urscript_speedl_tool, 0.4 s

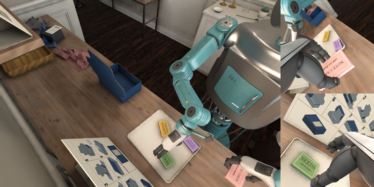R 139 679 209, 0 100 0, -87 0 -50, 85, tips 15 -3 125, 22 97 126, 4 96 126. L 387 621 114, 0 100 0, 74 0 -67, 52, tips 15 -13 124, 22 -80 125, 4 -81 125. Base. Camera 1575, 2 80 60, 100 -3 0

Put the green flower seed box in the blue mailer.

speedl(in_tool([0.026, 0.001, 0.066, 0.00, 0.00, 0.03]), a=5) # right
rq_move(34) # right
set_thumb([0.000, 0.008, 0.001]) # right
set_index([-0.001, -0.001, 0.001]) # right
set_middle([0.000, -0.003, 0.000]) # right
speedl(in_tool([0.000, 0.000, 0.000, 0.00, 0.00, 0.00]), a=5) # left
rq_move(155) # left
set_thumb([0.000, 0.000, 0.000]) # left
set_index([0.000, 0.000, 0.000]) # left
set_middle([0.000, 0.000, 0.000]) # left
set_base([0.000, 0.000, 0.000])
